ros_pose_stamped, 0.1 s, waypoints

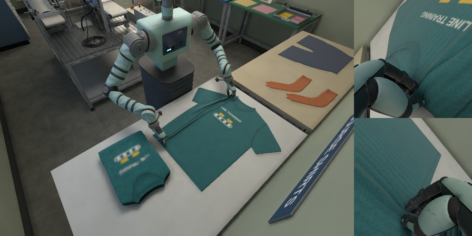R 402 -353 13, 3 0 -100, 100 0 3, 1, tips 14 36 102, 18 49 105, 3 49 104. L 400 273 13, 2 0 -100, -100 0 -2, 0, tips 15 -36 102, 18 -49 105, 4 -48 104. Base. Camera 884 -634 928, -48 39 -78, 63 78 0
right_pose: {position: {x: 0.4018, y: -0.3534, z: 0.0127}, orientation: {x: 0.707, y: 0.707, z: 0.009, w: 0.009}}
right_gripper: {position: 0.0011}
right_thumb: {thumb_x: 0.0143, thumb_y: 0.0356, thumb_z: 0.1021}
right_index: {index_x: 0.0178, index_y: 0.0494, index_z: 0.1045}
right_middle: {middle_x: 0.0033, middle_y: 0.0493, middle_z: 0.1041}
left_pose: {position: {x: 0.4001, y: 0.2726, z: 0.0129}, orientation: {x: -0.706, y: 0.708, z: -0.008, w: 0.008}}
left_gripper: {position: 0.0001}
left_thumb: {thumb_x: 0.0151, thumb_y: -0.0357, thumb_z: 0.1024}
left_index: {index_x: 0.0183, index_y: -0.0490, index_z: 0.1049}
left_middle: {middle_x: 0.0036, middle_y: -0.0478, middle_z: 0.1040}
base: {forward: 0.0000, left: 0.0000, turn_left: 0.000}

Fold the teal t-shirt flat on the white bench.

right_pose: {position: {x: 0.4013, y: -0.3537, z: 0.0120}, orientation: {x: 0.707, y: 0.707, z: 0.007, w: 0.006}}
right_gripper: {position: 0.0000}
right_thumb: {thumb_x: 0.0166, thumb_y: 0.0594, thumb_z: 0.0891}
right_index: {index_x: 0.0165, index_y: 0.0304, index_z: 0.0955}
right_middle: {middle_x: 0.0038, middle_y: 0.0411, middle_z: 0.1001}
left_pose: {position: {x: 0.4006, y: 0.2719, z: 0.0109}, orientation: {x: -0.707, y: 0.708, z: -0.007, w: 0.007}}
left_gripper: {position: 0.0000}
left_thumb: {thumb_x: 0.0165, thumb_y: -0.0598, thumb_z: 0.0891}
left_index: {index_x: 0.0160, index_y: -0.0291, index_z: 0.0957}
left_middle: {middle_x: 0.0036, middle_y: -0.0389, middle_z: 0.1001}
